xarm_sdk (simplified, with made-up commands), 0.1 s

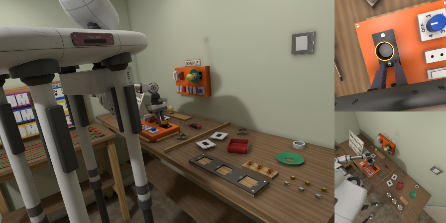R 597 59 63, -9 -21 -97, -92 38 0, 18. Base. Camera -395 -673 465, 80 54 -26, 53 -84 -13
arm.set_servo_cartesian([596.5, 59.1, 63.2, 180.0, -12.9, -112.4])
arm.set_gripper_position(137)
base.move(0.0, 0.0, 0.0)

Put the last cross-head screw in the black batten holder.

arm.set_servo_cartesian([596.7, 58.9, 62.7, 179.9, -12.8, -112.4])
arm.set_gripper_position(175)
base.move(0.0, 0.1, 0.0)
